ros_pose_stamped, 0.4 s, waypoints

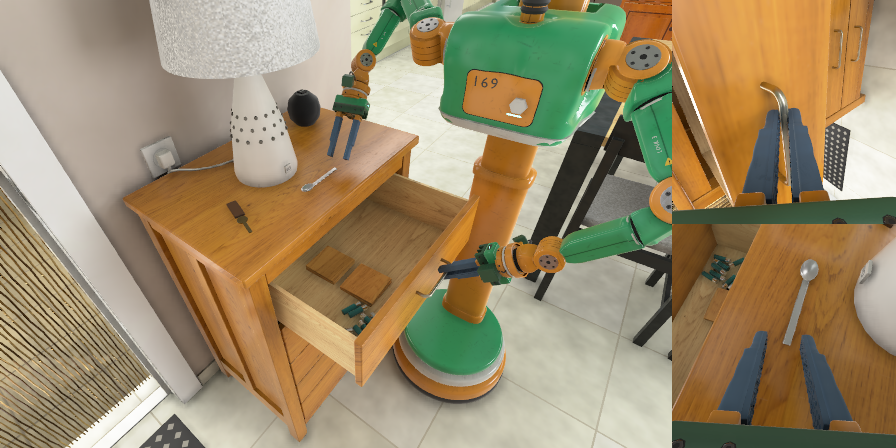R 214 -324 270, 66 14 -74, 23 -97 2, 32. L 254 10 85, 10 -77 -63, -1 64 -77, 8. Camera 831 182 736, -57 -49 -66, -62 78 -5
right_pose: {position: {x: 0.2135, y: -0.3243, z: 0.2699}, orientation: {x: -0.926, y: -0.109, z: -0.360, w: 0.031}}
right_gripper: {position: 0.0320}
left_pose: {position: {x: 0.2545, y: 0.0098, z: 0.0855}, orientation: {x: -0.025, y: 0.903, z: -0.426, w: 0.043}}
left_gripper: {position: 0.0077}

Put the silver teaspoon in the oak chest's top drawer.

right_pose: {position: {x: 0.2814, y: -0.3241, z: 0.2629}, orientation: {x: -0.930, y: -0.054, z: -0.363, w: 0.004}}
left_pose: {position: {x: 0.2564, y: 0.0100, z: 0.0857}, orientation: {x: -0.025, y: 0.903, z: -0.426, w: 0.043}}
left_gripper: {position: 0.0000}
